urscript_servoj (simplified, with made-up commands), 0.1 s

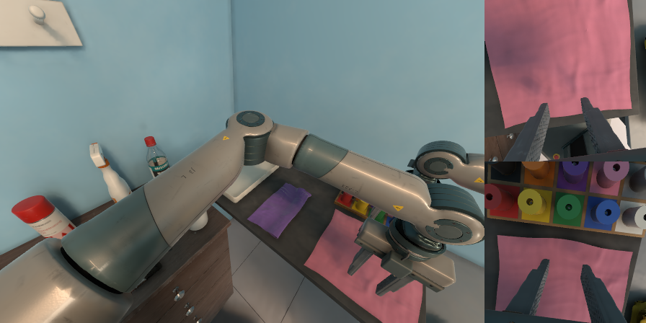R joints 92 64 -89 117 -88 91 -94, 521 -359 912, 0 1 -100, -53 -85 -1, 49. L joints 99 -19 -94 96 -82 83 -97, 352 -253 913, 0 0 -100, -53 -85 0, 49. Torso joints 639. Base. Head 11 36. Camera 141 14 1380, 80 16 -58, 20 -98 0
right: servoj([1.6063, 1.1105, -1.5598, 2.0439, -1.5397, 1.5938, -1.6459])
right: rq_move(157)
left: servoj([1.7274, -0.3382, -1.6356, 1.6761, -1.4357, 1.4409, -1.6989])
left: rq_move(157)
set_torso([0.639])
set_base([0.000, 0.000, 0.0000])
set_head([0.1996, 0.6207])

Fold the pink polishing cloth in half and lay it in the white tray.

right: servoj([1.5729, 1.1110, -1.5716, 2.0439, -1.5715, 1.5636, -1.6471])
left: servoj([1.7016, -0.3410, -1.6662, 1.6777, -1.4620, 1.4210, -1.6949])
set_base([0.000, 0.000, 0.0006])
